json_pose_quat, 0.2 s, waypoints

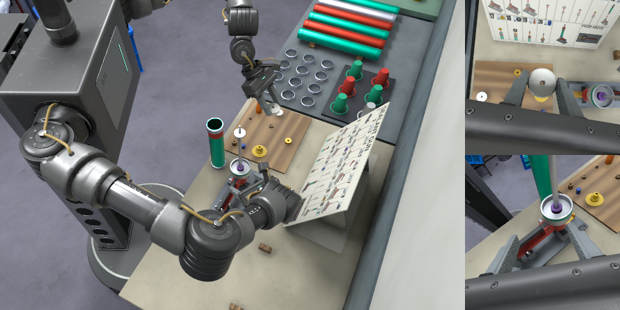R 465 -121 155, -46 65 -60, 82 57 0, 76. L 549 119 232, 48 -33 -82, -57 -82 0, 43. Base. Camera 472 -693 1109, -4 58 -82, 100 4 -2
{"right": {"position": [0.465, -0.121, 0.155], "rotation": [0.396, -0.415, -0.793, -0.206], "gripper": 0.076}, "left": {"position": [0.549, 0.119, 0.232], "rotation": [0.089, 0.909, -0.286, 0.290], "gripper": 0.043}, "base": [0.000, 0.000, 0.000]}

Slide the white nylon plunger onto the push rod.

{"left": {"position": [0.512, 0.081, 0.279], "rotation": [0.117, 0.879, -0.372, 0.276], "gripper": 0.038}}
